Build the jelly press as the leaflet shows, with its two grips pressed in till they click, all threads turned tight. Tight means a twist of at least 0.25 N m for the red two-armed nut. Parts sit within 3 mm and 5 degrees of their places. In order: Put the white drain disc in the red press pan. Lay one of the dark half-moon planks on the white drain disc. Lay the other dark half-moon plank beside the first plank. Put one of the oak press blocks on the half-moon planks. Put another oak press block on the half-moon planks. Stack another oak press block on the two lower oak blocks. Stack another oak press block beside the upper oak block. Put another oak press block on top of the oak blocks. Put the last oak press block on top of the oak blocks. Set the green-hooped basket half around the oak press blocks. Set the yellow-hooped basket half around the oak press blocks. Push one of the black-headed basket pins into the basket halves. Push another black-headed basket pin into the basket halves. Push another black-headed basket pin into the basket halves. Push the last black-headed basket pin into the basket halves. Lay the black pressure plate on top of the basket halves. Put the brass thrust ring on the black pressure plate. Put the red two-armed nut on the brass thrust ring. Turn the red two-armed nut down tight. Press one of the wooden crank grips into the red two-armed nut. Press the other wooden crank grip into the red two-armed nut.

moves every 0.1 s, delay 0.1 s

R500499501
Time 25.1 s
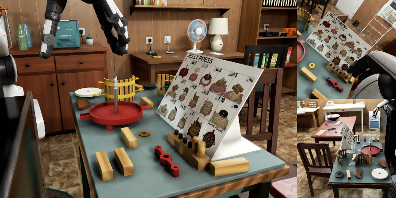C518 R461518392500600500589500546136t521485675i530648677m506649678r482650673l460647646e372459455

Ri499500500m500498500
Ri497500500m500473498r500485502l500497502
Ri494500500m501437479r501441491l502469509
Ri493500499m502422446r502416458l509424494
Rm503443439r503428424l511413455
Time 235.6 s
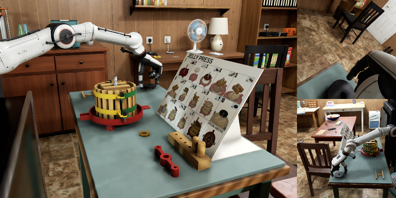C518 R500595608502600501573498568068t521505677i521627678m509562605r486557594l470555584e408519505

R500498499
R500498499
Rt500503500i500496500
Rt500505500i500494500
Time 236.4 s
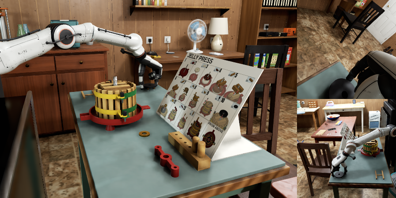C518 R500596608502600501573498568059t521511677i521620678m509562605r486557594l470555584e408519505

Rt500505500i500495500
Rt500505500i500500501
Rt500504500i500501500
Rt500506500i500492500m500500499r500500499l500500499
Rt501513499i501484498m500500496r500500496l501501497
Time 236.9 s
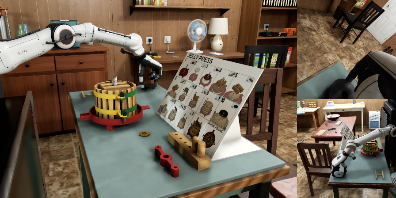C518 R500596608502600501573498568052t521516677i521617678m509562605r486557594l470555584e408519505

Rt501520498i502478498m500500495l501501496
Rm500500495r500500496l501501496
Rt501522498i502479498m500500495r500500496l501501496
Rm500500496r500500496
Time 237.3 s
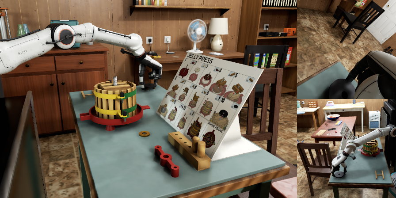C518 R500596608502600501573498568049t521517677i521614678m509562599r486557590l470556580e408519505

Rm500500496r500501496l501501497
Rm500500496r500501496l500501497
R500497499
R499491498m500500496r500501496l500501497
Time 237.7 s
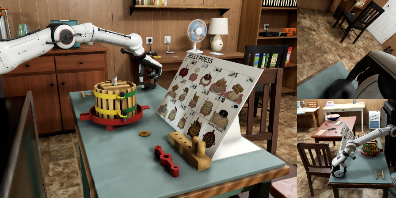C518 R500596608502600501573498568049t521517677i521614678m509562594r486558585l470558576e408519505

R499485494500498500500
R499481482500494500500m500501497r499501497l500501498
R499483469500491501500
R499484459500488501500m500502498r499502498l500501499
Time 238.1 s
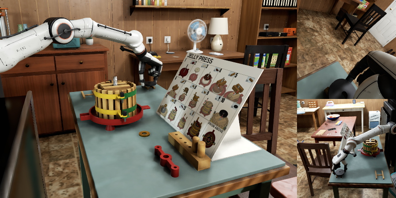C518 R500591603502600501569498572049t521518677i521614678m509562590r486559581l469559573e408513502

R498485455500487501500
R498487459500488501500
R498489467499490501500
R499492476499492502500
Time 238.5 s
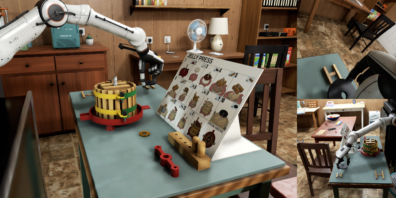C518 R499586586502600501555498583050t521517677i521614678m509564589r485560580l469560572e407497491

R499494484500495502500
R499496491500498501500
R499497497
hold
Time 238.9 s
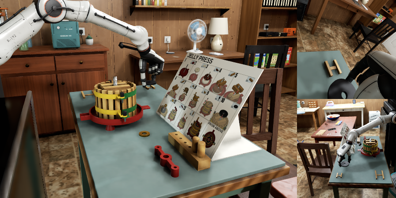C518 R499585580501600501550499587050t521517677i521614678m509564589r485560580l469560572e408493486

hold
B499500500
B491501500
R499498499 B477502500
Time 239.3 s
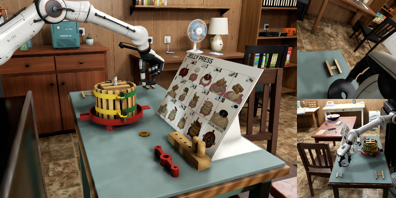C518 R499585580501600500550500586050t521518677i521614678m509564589r485560580l469560572e407494486

B461504501
B451505501
B447506501
B450505501
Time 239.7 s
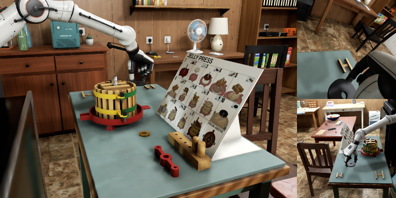C518 R482585574501600500550500587050t521518677i521614678m509564589r485560580l469560572e394493481

B459504501
B473503500
B489502500
hold
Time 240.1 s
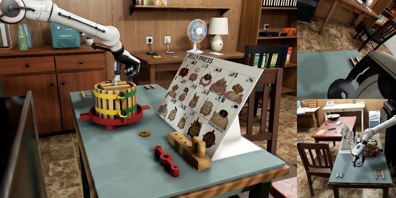C518 R467585568501600500550499587050t521517677i521614678m509564589r485560580l469560572e377494475

hold
hold
hold
R499492494500499500500
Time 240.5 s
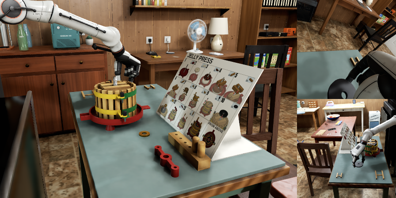C518 R468585569501600500550500587050t521518677i521614678m509564589r485560580l469560572e377494475

R499487489500497500500
R499479482500495500500t503521497r500501499
R499474477500493500500
R499467472501491500500
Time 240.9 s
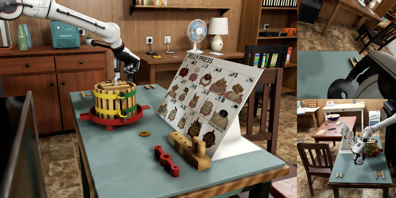C518 R467579563501600500545499589050t522518677i521614678m509564589r486561580l469560572e376491472

R498463468500490501500
R499460463500489501500
R499461460500488501500
R498465459500488501500
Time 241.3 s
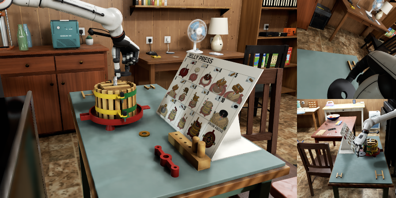C518 R467564549502600501531498595050t523518676i521614678m509564589r486561579l469560572e374483463

R498467457500487501500t500521498
R498470455499486502500
R499473452499485502500
R498479451499485502500
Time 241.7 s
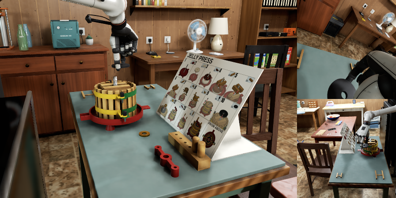C518 R467551531502600501511498599050t522518677i521614678m509564589r486561579l469560572e373479455

R498483449499484501500
R498489448500484501500
R498497448500484502500
R499504449499484502500
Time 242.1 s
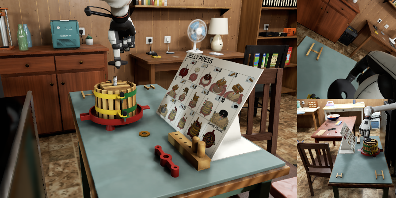C518 R466546509502600503488498599050t522518677i521614678m509564589r486561579l469560572e374477447

R499508452498485502500
R498508461499488502500
R498508469499491502500
R499506478499493502500
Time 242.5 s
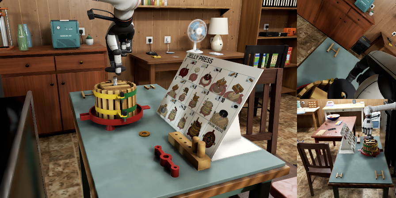C518 R466549491501600503468498595050t522518677i521614678m509564589r486561579l469560572e379480441

R499504485498495501500
R499501492
hold
hold
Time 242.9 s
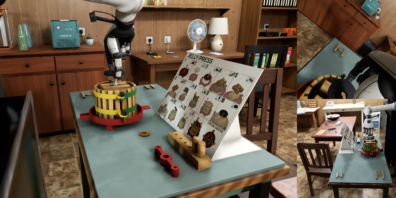C518 R466551485501600502462499593050t522517677i521614678m509564589r486561579l469560572e381481439

hold
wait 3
R499499501
hold
hold
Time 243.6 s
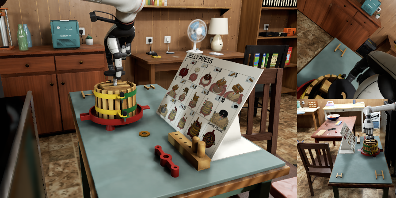C518 R466551485500600501462499593050t522518677i521614678m509564589r486561579l469560572e381482439

hold
hold
R499500499
R499502499
R499503499
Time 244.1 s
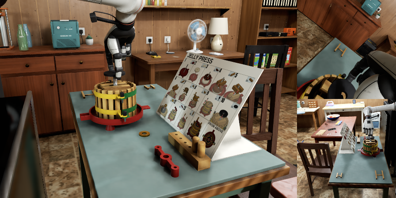C518 R466552485500600501462499593050t522518677i521614678m509564589r486561579l469560572e381482440

R499503499500500501500
R499503499
R500503499
R499503499
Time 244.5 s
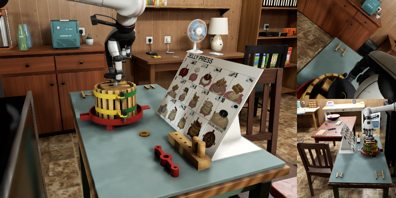C518 R466554485499600501462499593050t522518677i521614678m509564589r486561579l469560572e382482440

R499503499
hold
hold
hold
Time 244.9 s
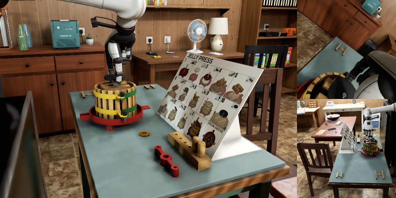C518 R466555485499600501462499593050t521518677i521615678m509564589r486561579l469560572e382483439

R499504500
R499509500
R499512500
R499511499
R498508499
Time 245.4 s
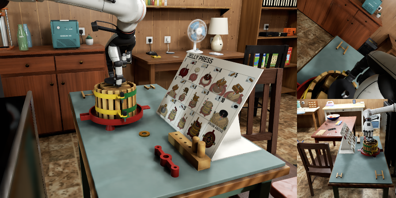C518 R466559485499600501462499593050t521518677i521614678m509564589r486561579l469560572e382483440

R499505500
hold
hold
hold
